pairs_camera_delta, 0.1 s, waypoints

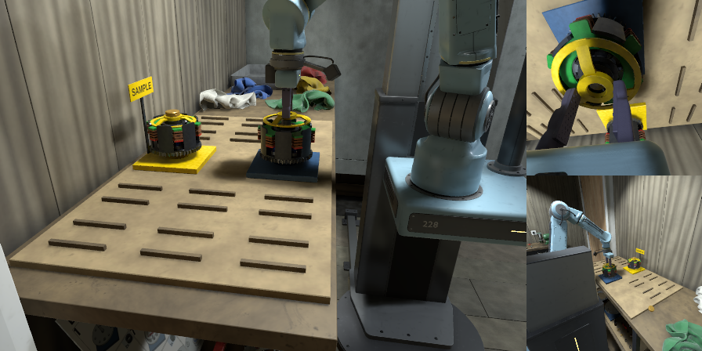R 48 -134 780, 0 91 41, -16 40 -90, 41. Base. Camera 343, 0 -91 -41

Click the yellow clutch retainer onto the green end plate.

position x=-1 y=+0 z=+1 rotation rx=+0.0 ry=-0.1 rz=+0.3 grip=-9 | base forward=-1 left=+0 turn_left=+0.0
